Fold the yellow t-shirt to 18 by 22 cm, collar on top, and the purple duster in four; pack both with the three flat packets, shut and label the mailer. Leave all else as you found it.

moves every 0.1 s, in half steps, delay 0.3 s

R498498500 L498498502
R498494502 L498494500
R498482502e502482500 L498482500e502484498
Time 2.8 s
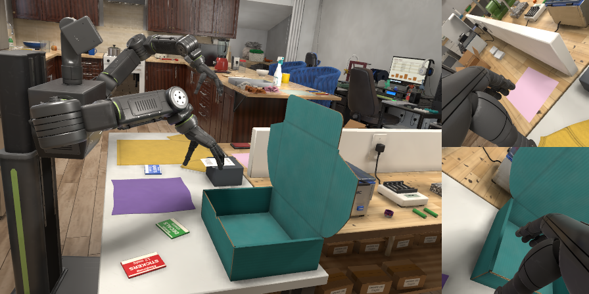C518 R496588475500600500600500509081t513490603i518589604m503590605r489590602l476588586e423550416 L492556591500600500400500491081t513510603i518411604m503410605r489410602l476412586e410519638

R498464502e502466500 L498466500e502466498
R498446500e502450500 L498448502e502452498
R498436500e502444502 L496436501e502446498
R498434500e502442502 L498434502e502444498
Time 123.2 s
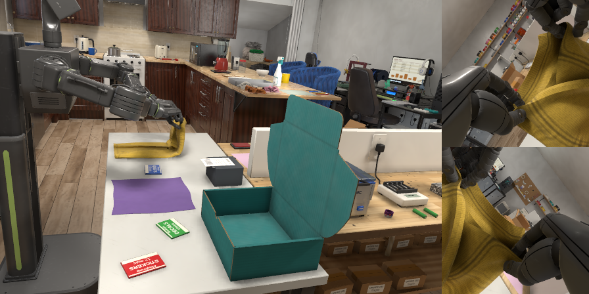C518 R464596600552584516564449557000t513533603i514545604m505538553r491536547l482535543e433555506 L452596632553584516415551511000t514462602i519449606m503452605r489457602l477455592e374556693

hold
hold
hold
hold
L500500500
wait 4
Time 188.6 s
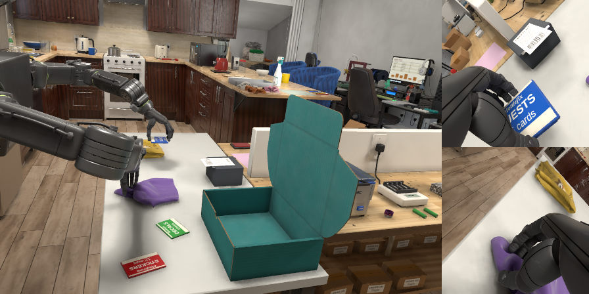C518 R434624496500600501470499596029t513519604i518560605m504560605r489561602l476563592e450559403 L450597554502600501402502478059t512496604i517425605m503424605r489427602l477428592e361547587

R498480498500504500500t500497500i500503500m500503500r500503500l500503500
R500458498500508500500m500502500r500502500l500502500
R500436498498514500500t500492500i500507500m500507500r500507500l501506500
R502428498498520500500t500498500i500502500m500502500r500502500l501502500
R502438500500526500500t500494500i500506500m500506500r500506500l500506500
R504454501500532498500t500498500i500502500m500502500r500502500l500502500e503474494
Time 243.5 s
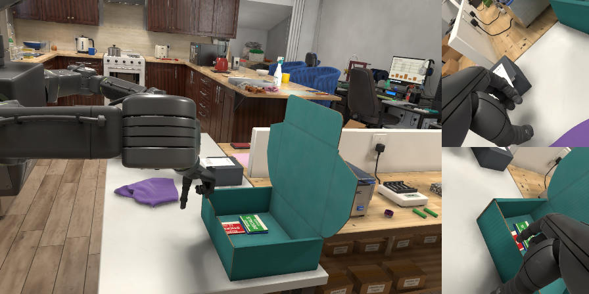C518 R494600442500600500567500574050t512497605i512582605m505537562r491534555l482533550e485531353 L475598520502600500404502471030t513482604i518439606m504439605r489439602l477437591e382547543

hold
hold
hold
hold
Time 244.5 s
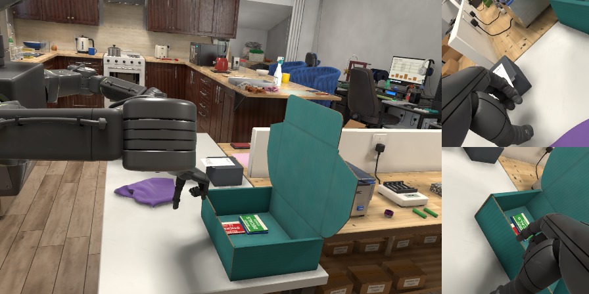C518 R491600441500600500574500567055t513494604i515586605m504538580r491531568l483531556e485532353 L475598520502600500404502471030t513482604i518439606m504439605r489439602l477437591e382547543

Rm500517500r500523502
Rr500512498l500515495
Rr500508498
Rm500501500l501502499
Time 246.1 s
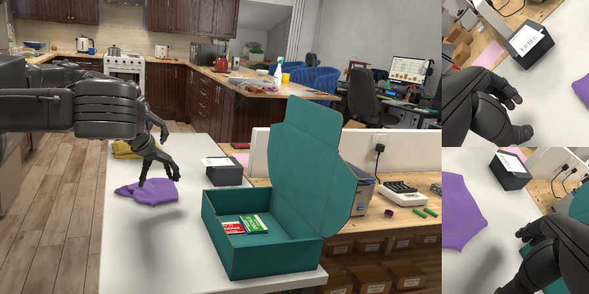C518 R463600470500600500574500567081t513490603i517588605m503590605r489590602l477588586e459532380 L446598549502600500404502471030t513482604i518439606m504439605r489439602l477437591e356547570

B480540500
B484531499
B489522499
B494512500
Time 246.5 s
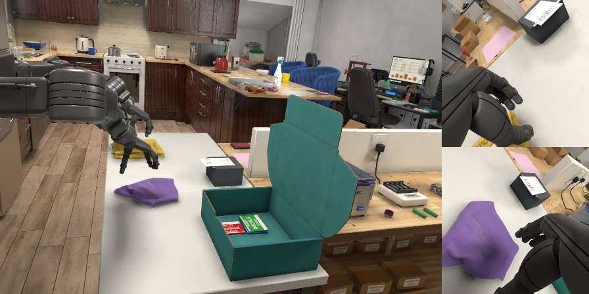C518 R445600488500600500575500567081t513490603i517588605m503590605r489590602l477588586e441532398 L428598567502600500404502471030t513482604i518439606m504439605r489439602l477437591e338547588

hold
hold
R499498496
hold
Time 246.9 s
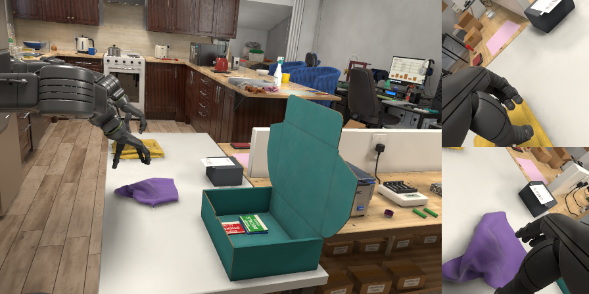C518 R439600494500600500575500567081t513490603i517588605m503590605r489590602l477588586e432532406 L422598574502600500404502472030t513482604i518439606m504439605r489439602l477437591e330547597

hold
hold
hold
hold
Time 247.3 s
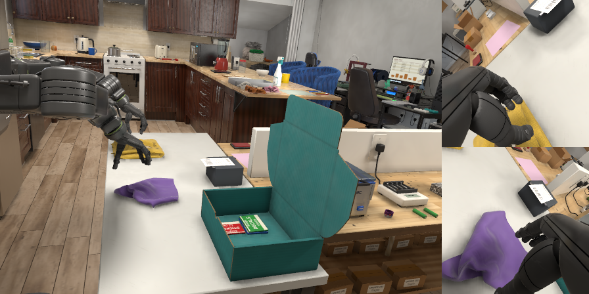C518 R439600494500600500575500567081t513490603i517588605m503590605r489590602l477588586e432532406 L423598573502600500404502471030t513482604i518439606m504439605r489439602l477437591e330547597

R505504497t500501500i501500500m500498500r500498500l500499500 L507502487500502500500
R513508498t500504501i501497500m500497500r500497500l500498501 L517508477500506500500
R522514500t500507502i500498501m500499501r500496500l500497501 L529516463500510500500
R533520500t500511503i500497501m500498501r500494500l499497502 L540522451500512500500
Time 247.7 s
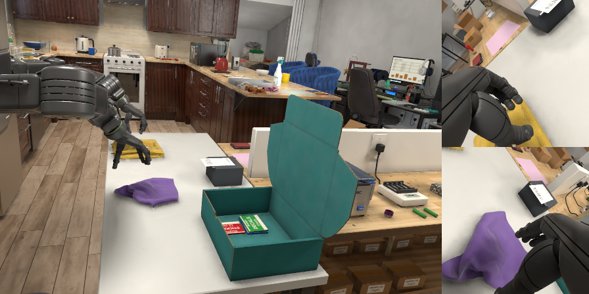C518 R439600494500600500575500567081t513490603i517588605m503590605r489590602l477588586e432532406 L423598573502600500404502472030t513482604i518439606m504439605r489439602l477437591e330547597

R537524499t500504500i500499499m500495500r500496500l499499501 L546526441500514500500
R539524499t500503499i500499499m500493499r500495500l500498501 L548526438500514500500
R539524499502500498500t500500499i500500499m500496499r500496500l500498501 L548526438500516498500
R539524499t500502500i500499499m500495500r500495500l500496502 L548526438500516498500m500501500r500501500l500501500
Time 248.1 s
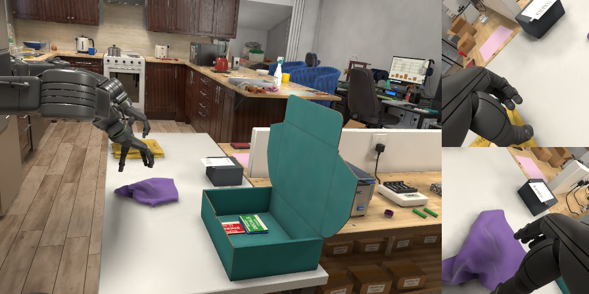C518 R444603494500600500575500567073t513499606i518583606m503586606r490584602l477582589e433534407 L429601566501600500403501478030t513482604i518439606m504439605r489439602l477437591e338549596

R541524500t500504500i500496498m500495500r500495500 L548528438500516498500
R541526500m500495500r500495500l500496502 L551528436500516500500e570516474
R541526500i500509497m500495500r500495500l500496501 L551528436500516500500e568516472
R539524499t500504500m500495501r500495500l500496501 L550526438500516498500e569514468
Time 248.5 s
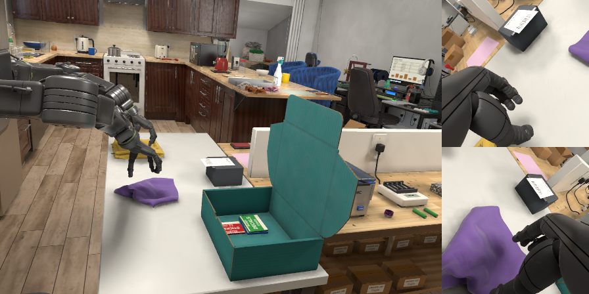C518 R450607494500600500575500567067t513500605i517578607m503580605r490579602l477579590e433536407 L436605558502600500401502485030t513482604i518439606m504440605r489439602l477437591e346551594

R538524501t500504500m500495500r500495500l500496500 L548528438500516498500
R538524501t500504500i500503500m500495500r500495500l500495500e503512517 L548526438500516498500i500501500
R538524501t500504500m500495500r500495500l500495500e503508519 L548526438500514500500
R539524499t500506500m500495500r500495500l500495500 L548528438500514500500
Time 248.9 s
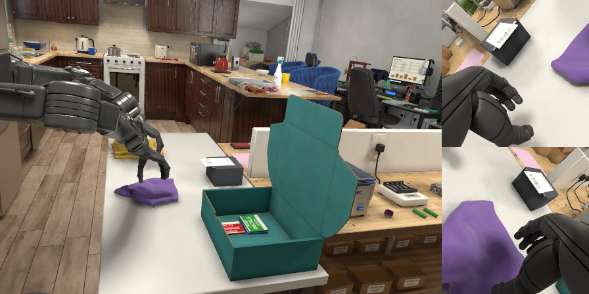C518 R457612494500600500575499567062t513505605i517586605m503573606r490572602l477573592e433540408 L446611546502600500400502496029t513482604i518439606m504440605r489440602l477438591e360555588

R539524499t500504500m500495500r500495500l500496500 L548528438500516500500
R538524501502500498500t500506500m500495500r500495500l500495500 L548526438500516498500
R536522501t500503500m500495500r500495500l500496500 L545524443500514498500
R531520500t500503500m500495500r500495500l500496500 L540522449500512498500t500499500
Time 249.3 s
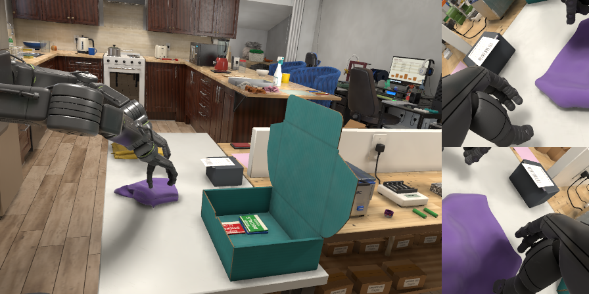C518 R463616495500600500575499567055t513510605i517587605m503568605r490567602l477568592e434541410 L453615538501600500400501503029t513482604i518440606m504440605r489440602l477438591e367557583

R524516501t500503500m500496500r500497500 L532518459500510498500
R518512499t500504500m500497500 L522512470500508498500
L512506482
Rt500501500i500499500r500503500l500503500 L504502491500502500500
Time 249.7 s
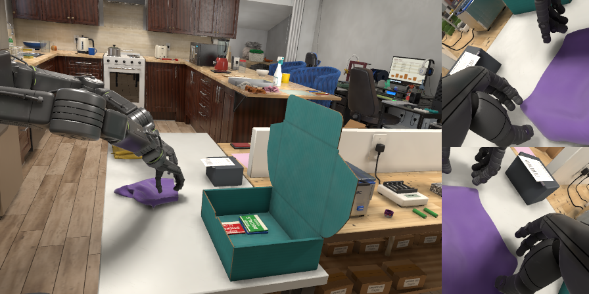C518 R470620495501600501574499567048t513514605i517587605m503561605r490560602l476562592e434544412 L461620528502600500401502512029t513481604i518440606m504440605r489440602l477438591e377561575

Rt500504499i500496501m500498499r500507500l500507500 L501500496
Rt499501500i500498500m499500500r500499500l501500500
Rt499502500i500493500m500501500r500497500
Ri500489500m500501500
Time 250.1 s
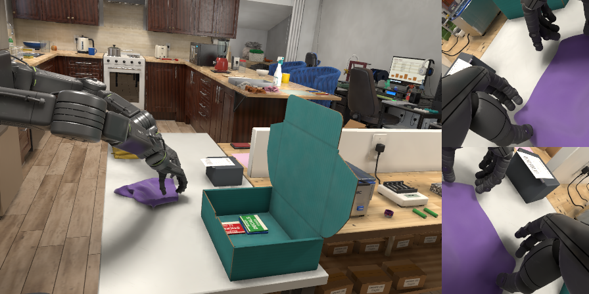C518 R471621495501600501575498567044t513517605i517586605m503560605r490562602l476563592e434545413 L463621526502600500401502514028t513481604i518440606m504440605r489440602l477438591e379562573

Rt500501500i500488500l500498500
Ri500489500
R498500502i500489500 L498498502e502494498
Ri500489500
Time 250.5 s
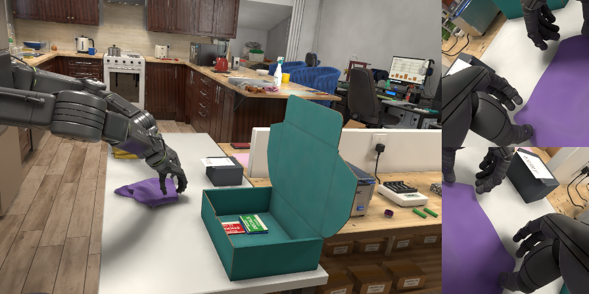C518 R471621495501600501575498567037t512519605i517576605m503560605r490560602l477562592e434545413 L463621525502600500401502514028t513481604i518440606m504440605r489440602l477438591e379562573

Rt500503499i501500500m500499500
Rt501508499i500500499m500498500
Rt500499500i500499500m500501500
Rt500502500i500494500m501500500
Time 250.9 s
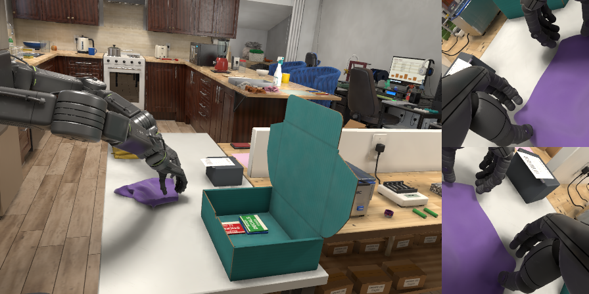C518 R471621495501600501575498567029t512519604i517563606m503560605r490560602l477562592e434545413 L463621526502600500401502514028t513481604i518440606m504440605r489440602l477438591e379561573

Rt500495500m500501500
R498500500t500497500 L498502500
R496506499 L496506499
R496514499 L496514499
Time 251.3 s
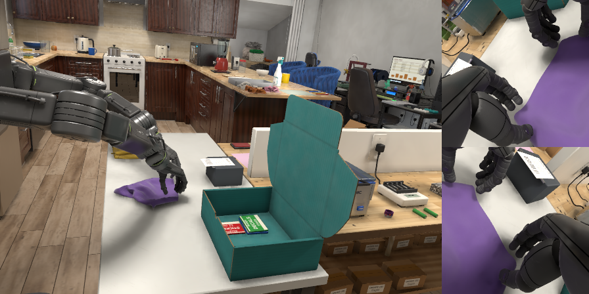C518 R471621495501600501575498567025t513522604i518561605m504559605r490560602l477562592e434545413 L463621526502600500401502514028t513481604i518440606m504440605r489440602l477438591e379561573

R496520497 L496522497
R494526497 L494528497
R494530497 L494530499
R494526499 L494526499
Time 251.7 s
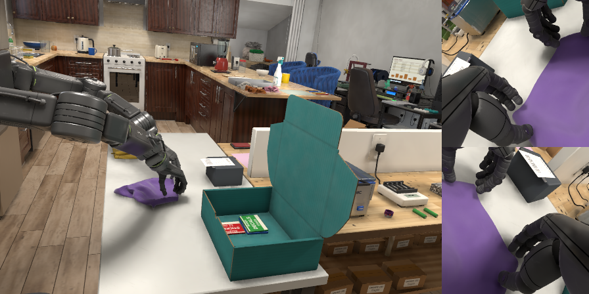C518 R471622495501600501574498567027t513519604i518559605m503560605r490560602l477562592e434545414 L463622526502600500401502514028t513481604i518440606m504440605r489440602l477438591e379561573

R496520499 L496520499
R496514499 L496514499
hold
Rt500499501 L498506500
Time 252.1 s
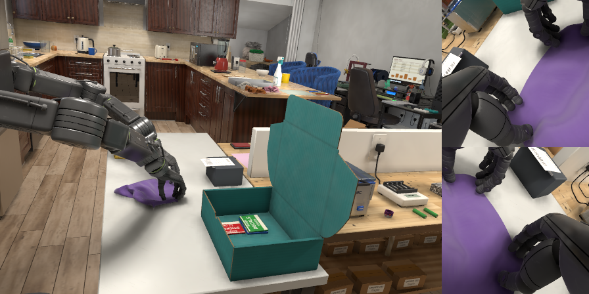C518 R471627495501600501575498567027t513519604i518559605m503560605r490560602l477562592e434548414 L462627526502600500401502514028t513481604i518440606m504440605r489440602l477438591e379564572

hold
Rt501498501
Lt501501501
Lt501502501
Rt501500501i500498500m500498501r500498500l500498500 Lt501499501i500502500m500502500r500502500l500502500
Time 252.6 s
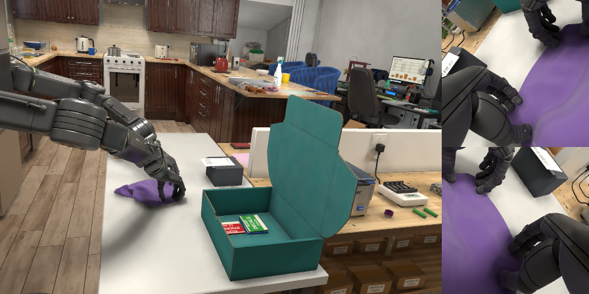C518 R470627495501600501575499567027t512520604i518559605m503560605r490560602l477562592e434549414 L462627525502600500401502514027t512480604i518440606m504440605r489440602l477438591e379565572

Rt501506499i500496499m500499500r500494500l500494500 Lt501493499i500505499r500507500l500507500
Rt502514496i500492498m500496499 Lt502485496i499510498m500505499r500507500l500507500
Rt502519494i500490497m500495498r500495500l500495500 Lt502483495i499510498m500505499r500506500l500506500
Rt502512497i500494499m500497499 Lt501491498i500505499m500503499r500504500l500504500
Rt500501500i500499500r500498500l500498500 Lt500500501i500501500m500501500l500503500
Rt499495502i500501501m500500501r500498500l500498500 Lt499505502r500503500l500503500
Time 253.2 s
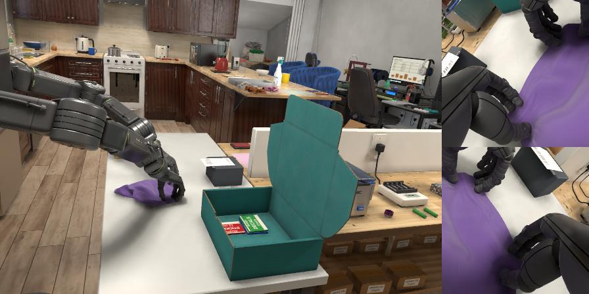C518 R470628495501600501575499567015t513528602i518554604m503557604r490555602l477557592e434550415 L462628525502600500401502514014t513472603i517447605m504443605r489446602l477444592e379565571

Rt499494503i500502501r500498500l500498500 Lt499505502m500500501
R498502498t500494502m500500501 Lt499504501l500502500
Rt500495502i500502501r500501500l500501500 Lt500504501i500499500r500499500l500499500
Rt499493502i500503501m500499501r500503500l500503500 Lt500505502i500498501r500497500l500497500
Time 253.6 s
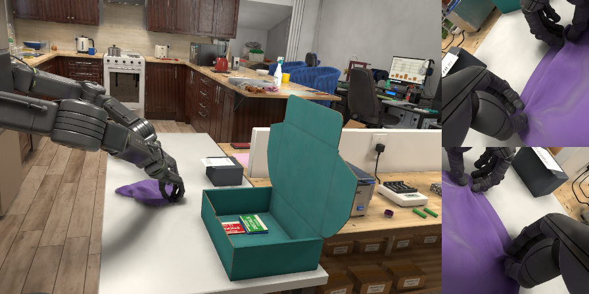C518 R470628495501600501574498567007t514534601i518551604m503555604r490553602l477554592e434550414 L462628525502600500401502514008t514468602i517449604m504446604r489449603l477448592e379565572

Rt499493502 Lt500506502i500497501r500495500l500495500
Rt499495502i500501501r500501500l500501500 Lt499504502i500500501m500501501r500498500l500498500
Rt500500501i500499500r500496500l500496500 Lt500497499i500502499m500501500r500503500l500503500
Rt501508498i500494499m500498499 Lt501489496i500507498m500503499r500505500l500505500
Rt502516494i499490497m500495498r500496500l500496500 Lt501487496i500507498m500504499r500505500
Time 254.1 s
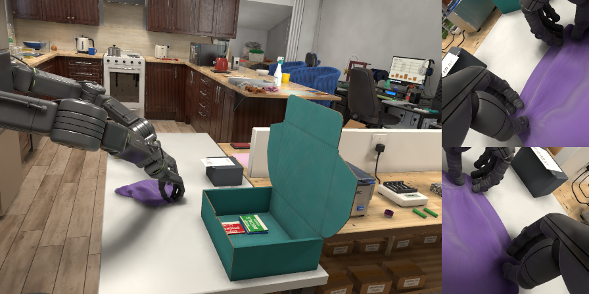C518 R470628495501600502574498567012t513529603i518553605m504555605r490554602l477555592e434550414 L462628525502600500401502514012t513471603i517447605m504446605r489448602l477446592e379565572

Rt502516494i499491497m500494498r500497500 Lt501489496i500506498
Ri499492497l500498500 Lt501491496i500506498m500503499
Lt501493497i500506498m500503499l500501500
Rt501511495m500496499r500499500
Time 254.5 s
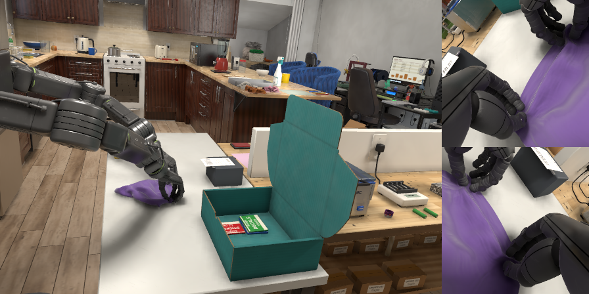C518 R470628495501600501574498567005t514535602i518550605m504554604r490550602l477552592e434550414 L462628525502600500401502514001t514463601i517451604m504448604r489451603l477449592e379565572

Ri500491497r500499500l500499500 Lt501494498r500501500l500501500
Rt501512495m500495499 Li499507498m500502500l500502500
Rr500499500 Lr500502500
Rl501499500 Lt502494498i499508498m500502500
Rt501512495r500498500 Lt502493497i499508497l500501500
Ri500490497m500495498 Lm500502500r500502500l500501500
Rl500499500 Lt502492497i499509497m500503500l500502500
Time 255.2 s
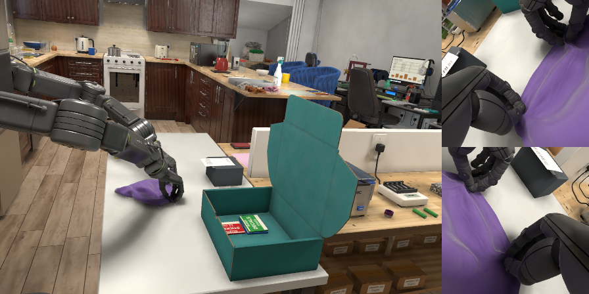C518 R470628495501600502574498567002t514536602i518550605m503552605r490548602l476549592e434550414 L462628525502600500401502514000t513458600i518452604m504452603r489453603l477452592e379565572

Lm500503499
hold
Lt502491496i499510497m500503499r500501499l500501500
hold
Li499510496r500501500l500501500
Rt501513494i499490496 Lm500503499r500501500l500501500
R498500498 L498500502i500510496
R500494498 L500494502t503490495r500501500
R500482498 L500482502
R502470498 L502470502m501503499
R502460500r500499500e502472500 L502460500i498510496
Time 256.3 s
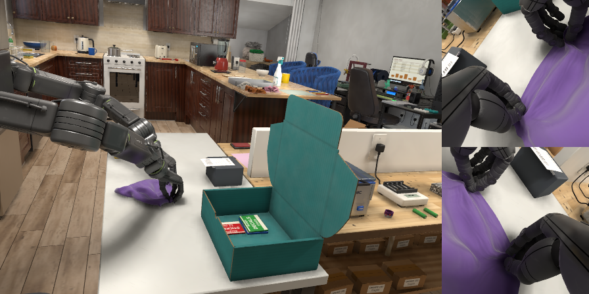C518 R470628495501600502574498567001t514537602i518550605m503551605r490547603l477548592e434550414 L462628525502600500401502514000t512457601i518453605m503454604r489457602l477456592e379565572

R502456500e502468500 L502456500l500501500e506474503
R502454500 L502454500
R502454500 L502454500t500505504i500504500m500503501r500504500l500504500
R502456500 L502454500t500506504r500501500l500499500
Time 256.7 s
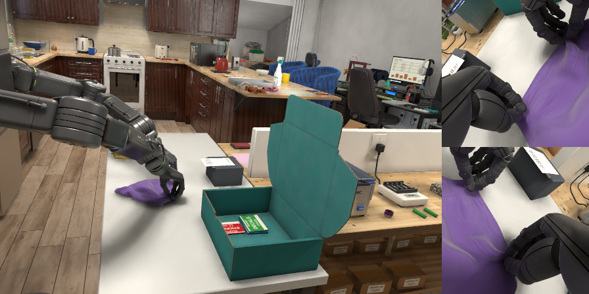C518 R471623495501600501574498567000t514537602i518550605m503550604r490546603l477548592e434546414 L463623526502600500401502514000t512457601i518453605m504454604r489457602l477456592e379562573

R502456500 L504454501i500505500m499504500l500499500
R502460500 L502460500t501496498i499507497m500503498r500498500
R502468500 L502468500t501498499i499505498m500502499
R500480500
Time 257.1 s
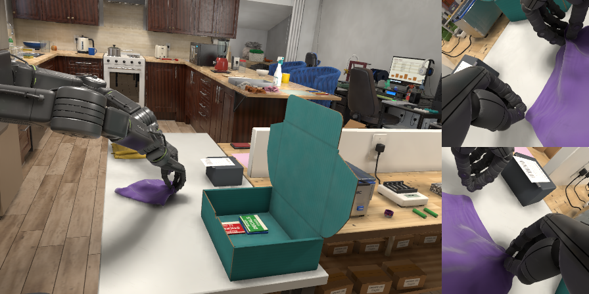C518 R472616495501600501575498567000t514537602i518550605m503550604r490546603l477548592e434541413 L463616526502600500401502514000t512461604i518454606m504456606r489459602l477457592e379558573

Lt501497500i500505499
Lt501497499
hold
Lt500499499i499504498
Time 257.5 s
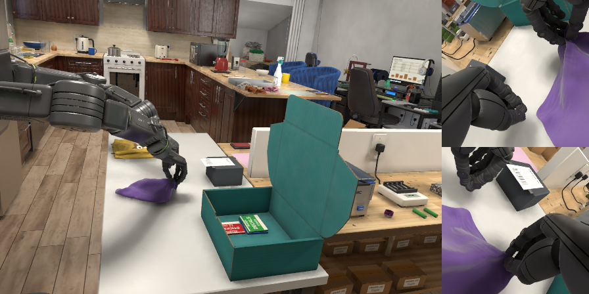C518 R472611496501600501575498567000t514537602i518550605m503550604r490546603l477548592e434539412 L464611526502600500401502514000t512461604i518455606m503457605r489458602l477456592e379556574

hold
Lt500498499
R498498500
R498488500 L493496503t500500499i500502499m500500499r500499500l500499500
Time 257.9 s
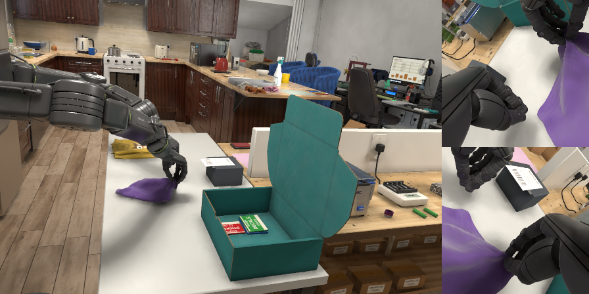C518 R472611496501600501575498567000t514537602i518550605m503550604r490546603l477548592e434539412 L464611526502600500401502514000t512462604i518455606m503457605r489458602l477456592e379556574

R500476500500500498500 L491494506t500504501i500500499m500499500r500497500l500497500
R500460498501500496500 L485490514t500510501i500495500m500494500r500493500l500494500
R502448498501500494500 L481486517t500507501i500497500m500496500r500496500l500496500
R502438498501500494500 L480484521t500509500i500493500m500492500r500493500l500493500
R502434500501500494500 L478482522t500503500i500498500m500497500r500497500l500497500
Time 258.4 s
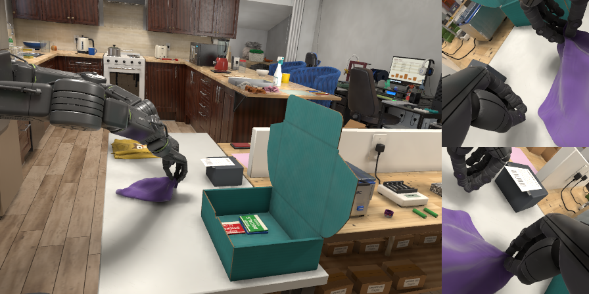C518 R473610496501600501574498567000t514537602i518550605m503550604r490546603l477548592e434538412 L463611527502600500401502514000t512462603i518455605m503457605r489457602l477455592e379556574

R502434500501500492500e495468493 L478482522500500502500t501506500i500494500m500493500r500493500l500493500
R504434499e495468495 L478484522t501503500i500498500m500498500r500497500l500497500
R504434499501500494500e493466493 L478484522t501507500i500494500m500494500r500493500l500493500
R504434499503500494500e493468493 L478484522t500502500i500498500m500498500r500498500l500498500
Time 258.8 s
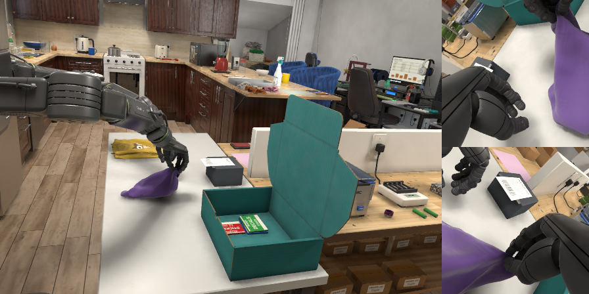C518 R473601496504600502574495567000t514537602i518550605m503550604r490546603l477548592e433534410 L461609530502600500401502514010t512472604i518449605m503450605r489450602l477448592e376555577

R502434500503500493500e493468495 L478484522t500506500i499494500m500494500r500494500l500494500
R502434498501500492500 L478484522t500502500i499498500m500497500r500498500l500498500
R502434498501500494500 L478484522t500507500i500494500m500493500r500494500l500493500
R502434500501500494500 L478482522t500502500i500498500m500498500r500498500l500498500
